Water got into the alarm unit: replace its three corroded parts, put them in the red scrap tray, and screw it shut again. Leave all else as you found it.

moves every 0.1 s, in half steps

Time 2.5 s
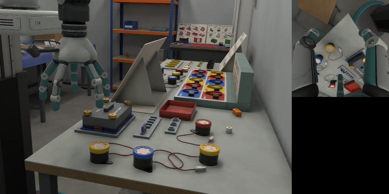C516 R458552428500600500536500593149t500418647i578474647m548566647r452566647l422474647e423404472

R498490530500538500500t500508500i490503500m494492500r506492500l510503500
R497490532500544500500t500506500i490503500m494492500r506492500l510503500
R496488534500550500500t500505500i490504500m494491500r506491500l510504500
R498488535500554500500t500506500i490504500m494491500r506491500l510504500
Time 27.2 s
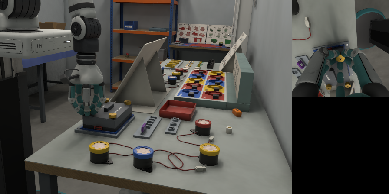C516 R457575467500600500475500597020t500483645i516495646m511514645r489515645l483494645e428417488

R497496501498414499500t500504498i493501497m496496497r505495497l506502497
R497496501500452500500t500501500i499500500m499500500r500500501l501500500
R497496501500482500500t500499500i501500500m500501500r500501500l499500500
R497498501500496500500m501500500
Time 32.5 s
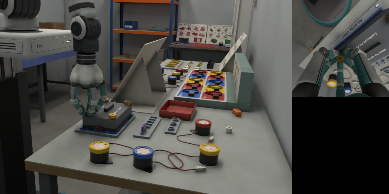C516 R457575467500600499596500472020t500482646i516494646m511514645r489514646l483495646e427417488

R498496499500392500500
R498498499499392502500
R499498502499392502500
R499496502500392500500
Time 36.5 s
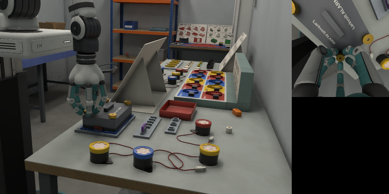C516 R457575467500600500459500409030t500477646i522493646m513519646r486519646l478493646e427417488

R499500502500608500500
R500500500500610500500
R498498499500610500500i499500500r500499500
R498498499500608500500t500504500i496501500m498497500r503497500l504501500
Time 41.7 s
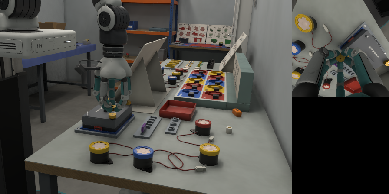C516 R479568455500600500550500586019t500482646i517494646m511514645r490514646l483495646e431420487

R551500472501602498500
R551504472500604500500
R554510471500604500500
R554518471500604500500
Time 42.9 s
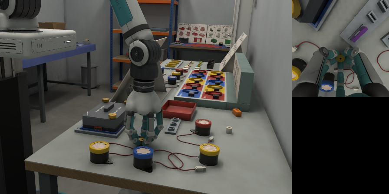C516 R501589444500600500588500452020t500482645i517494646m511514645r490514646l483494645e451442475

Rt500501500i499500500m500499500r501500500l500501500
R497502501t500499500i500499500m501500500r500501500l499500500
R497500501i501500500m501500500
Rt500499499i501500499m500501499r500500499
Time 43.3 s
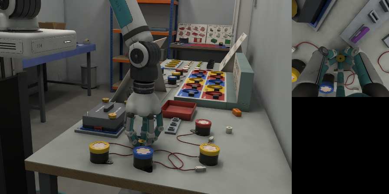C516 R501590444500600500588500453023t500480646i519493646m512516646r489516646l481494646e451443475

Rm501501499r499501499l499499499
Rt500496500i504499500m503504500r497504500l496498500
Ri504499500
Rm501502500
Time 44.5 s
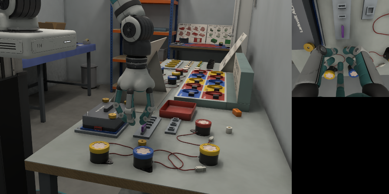C516 R494573449500600500522500402034t500475647i524492647m515520647r486520647l476493646e442430481

R471472521502606501500
R468474522500606500500
R468476522500606500500
R467476523500606500500
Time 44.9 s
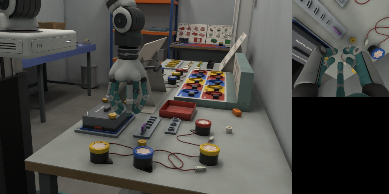C516 R488568453500600500447500415034t500475647i524492647m515520647r486520647l476493646e437424485

R466478525503604499500
R462478527503604499500
R461484529502604501500
R462500527499596502500
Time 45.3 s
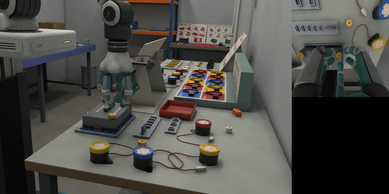C516 R480564459501600501403501475034t500475647i524492647m515520647r486520647l476493646e431418489

R467518523500582500500
R480536515500550500500
R492548504
R498544499
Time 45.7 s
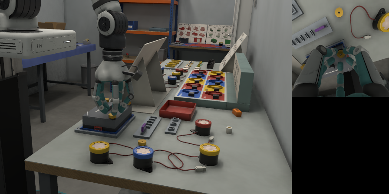C516 R477572462500600500400500505034t500475647i524492647m515520647r486520647l476493646e433420488

R498532499
R497516501
hold
hold
R497498501t500502500i498501500m499499500r501499500l501500500
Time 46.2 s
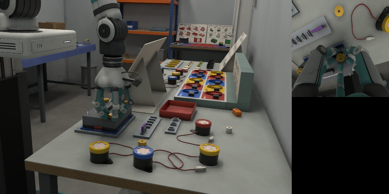C516 R477576462500600500400500505034t500475647i524492647m515520647r486520647l476493646e436423486

R496498499t500506500i495502500m497496500r503496500l505501500
R496498499500496500500i494502500
R497498501500486500500t500506500i494502500m497496500r503496500l505501500
R497500501500452500500t500502500i497501500
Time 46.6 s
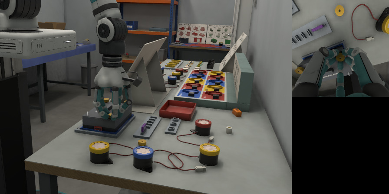C516 R477575462500600500400500500024t500481647i519494647m512517647r488517647l481494647e436423486

R497500501500414500500t500504498i495502497m498496498r502496498l504502498
R497498501500396500500t500507496i491503494m495493495r505493495l508503495
R497498501500392500500t500508495i490503493m495492494r506492494l509504494
R497498501500392500500t500509495i489503493m494491494r506492494l510503494
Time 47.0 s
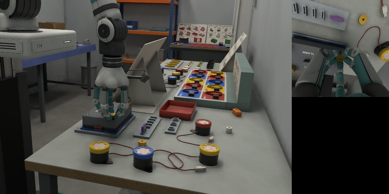C516 R477576462500600500423500436020t500482646i517495646m510515646r489515645l483494645e436423486

R497496501500392500500t500510495i487503493m493490494r507491494l511503494
R497496501500392500500m493489493r507490494
R497496501500392500500l511503494
R498498499500392500500
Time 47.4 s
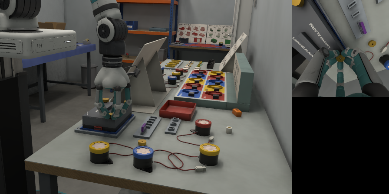C516 R477576462500600500491500400020t500482646i517495645m510515645r490514645l483495645e436423486

R498498499500392500500
R497496501500392500500
R497496501500392500500
R497496501500392500500
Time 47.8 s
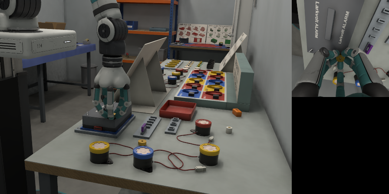C516 R477576462500600500565500424020t500482646i517495645m510515645r489514645l483495645e436423486

R498498499500392500500
R498498499501392498500
R498496499499392497500
R497496501498392499500
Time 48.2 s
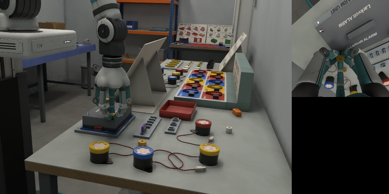C516 R477576462501600501600500493020t500482646i517495646m510515645r489514645l483495645e436423486

R497496501498392499500
R500496500500392500500
R498496499500392500500
R497498501500390500500
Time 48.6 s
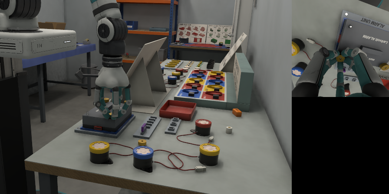C516 R477575462500600501575499566020t500482646i517495645m510515645r489514645l483495645e436423486

R497498501498390499500t500510494i488503494m494489493r508491493l512502494
R497496501498392499500
R497496501500392500500
R497496501500392500500
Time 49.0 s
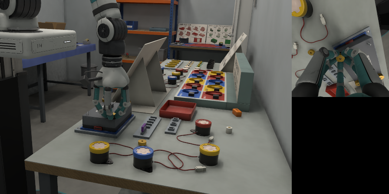C516 R477575462500600500505500600020t500482646i517495646m510515645r490514645l483494645e436423486

R498496499500392500500
R497496501500394500500t500509495i489502494m495490494r507492494l511502494
R499498502500422500500t500504498i495501498m498496498r503496498l505501498
R497498501500460500500t500499500i500501500m500501500r500500501l500500501
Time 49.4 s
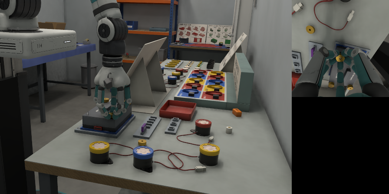C516 R477575462500600500438500579020t500482646i517494646m511515645r490514645l483494645e436423486

Ri501500500r500501500l499500500
R497496501501498498500m500501499r500501499
Rt500500499i501500499m501500499r500501499l499500499
Rt500499499i501499499m501501500r499502499l498500499
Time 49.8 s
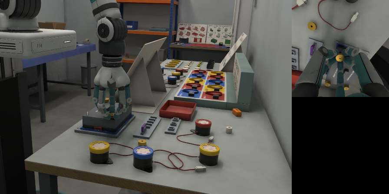C516 R477575462500600501434500575024t500480646i519494646m511516645r489516645l481494646e436423486

Rr499501500
R500498500497528501500t500499500
R500498500497568501500l501500500
R498498499500594500500t500499501i502500501l500500501
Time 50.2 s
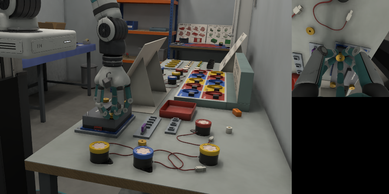C516 R477575462500600500453500588026t500479646i519493645m512517645r488517645l480494645e436423487

R497498501500606500500m501501501r499501501
R497500501500608500500t500499500l499499501
R497500501500608500500t500499500i501500500m502502501r499501501l499499500
R498498499500610500500i501499500r499501501
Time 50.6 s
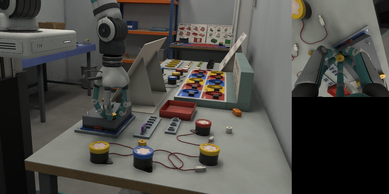C516 R477575462500600500529500596028t500477646i521493646m513518646r487518646l479493646e436423487

R498498499500610500500l499500500
R500498500498608499500
R498498499499608497500r500501500
R497498501501610498500
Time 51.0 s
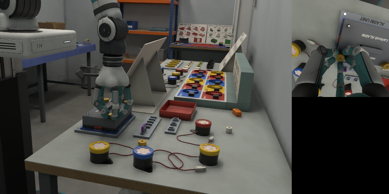C516 R477575462500600499589500546030t500477646i522493646m514519646r486518647l478493646e436422487

R497498501501610498500
R500500500500610500500
R498500499500608500500
R498498499500608500500
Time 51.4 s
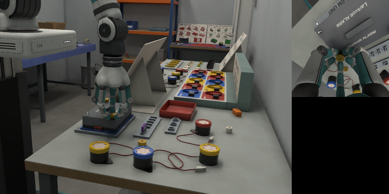C516 R477575462500600499595500468030t500477646i522492646m514519646r487519647l478493646e436423487

R497498501501610498500
R497498501501610498500
R498498499500608500500
R498498499500608500500
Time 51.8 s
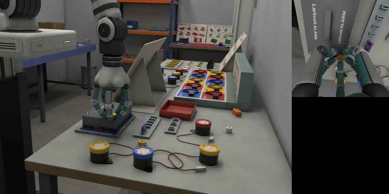C516 R477575462500600500551500414030t500477646i522492646m514519646r487519647l478493646e436423487

R499500502500610500500
R497500501499610497500
R498498499499608497500
R498498499500608500500
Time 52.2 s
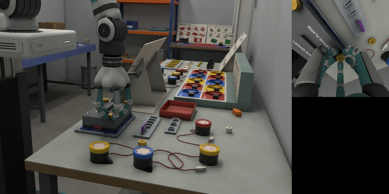C516 R477575462500600499465500406030t500477646i522492646m514519646r487519647l478493646e436423487

R500498500500610500500
R499498502500610500500
R497498501501608498500t500502500i498501500m499498500r501498500l501501500
R498498499501608498500t500505500i496502500m497496500r503496500l503501500
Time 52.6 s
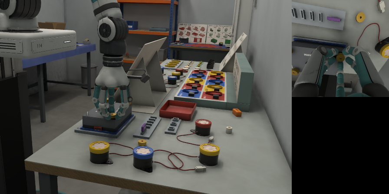C516 R477575462500600500408500460030t500477646i521493646m514519646r487519647l478493646e436423487

R498498499500596500500r503496500
R497498501500552500500t500504500i496502500m497496500r503496500l504501500
R497500501498500499500t500501500i499500500m499499500r501499499l500499500
R497500501500446500500t500504497i494502496m496495496r503494496l505502497
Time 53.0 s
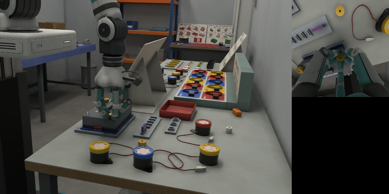C516 R477575462500600500400500499022t500481647i518494647m511515647r489516647l481494646e436422487

R497500501500408500500t500509495i489504493m493491493r507489493l510504494
R497498501500394500500t500511494i486504492m492488492r509488492l513505493
R497496501500392500500t500510495
R497498501499392502500l511505494
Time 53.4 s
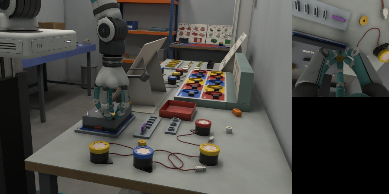C516 R477575462500600500426500433019t500482646i517494645m510515645r490514646l483494645e436423487

R498498499500392500500r508489493
R498496499500392500500
R497496501500392500500
R499496502500392500500
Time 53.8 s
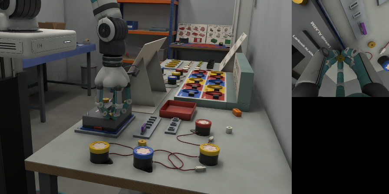C516 R477575462500600500496500400019t500483646i517494645m510515646r490514646l483494645e436423487

R497498501500392500500
R498498499500392500500
R498496499499392502500
R498496499499392502500m494488493
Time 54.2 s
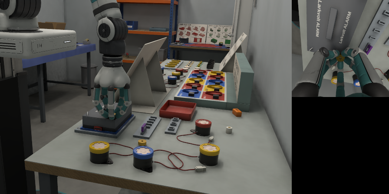C516 R477575462500600500568500427019t500483646i517494645m510515646r490514646l483494645e436423487

R497496501500392500500
R497498501500392500500
R498498499500390500500
R498496499500390500500
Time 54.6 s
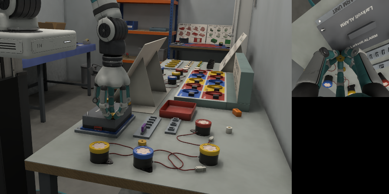C516 R477575462500600500600500498019t500483646i517494645m510514646r490514646l483494645e436423487

R497496501500392500500
R499496502499392502500
R499496502499392502500
R497498501500392500500
